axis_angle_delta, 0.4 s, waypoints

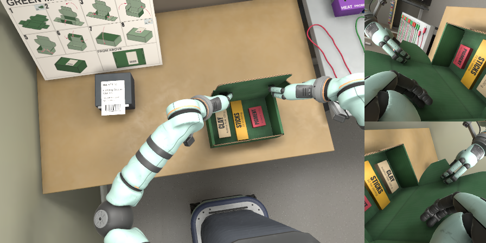R 570 -115 1007, 46 -2 -89, 4 100 0, 59, tips 12 -2 104, 18 69 105, 3 70 105. L 569 91 1005, 46 2 -89, -6 100 -1, 30, tips 13 -19 104, 17 -58 104, 4 -65 104. Base. Camera 358 208 1810, 20 -3 -98, -14 -99 0

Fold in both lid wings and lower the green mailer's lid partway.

right position: -0.7 0.3 -0.1; rotation: -0.03 -0.99 0.12 3.8; gripper: 4.1; thumb: 0.1 0.3 0.1; index: 0.0 -0.8 0.0; middle: 0.0 -0.8 0.0
left position: -0.7 -0.3 0.0; rotation: 0.07 -1.00 -0.06 3.8; gripper: 0.1; thumb: 0.2 -1.8 -0.4; index: 0.0 1.2 -0.2; middle: 0.0 1.3 -0.2
base: 0.0 0.0 0.0
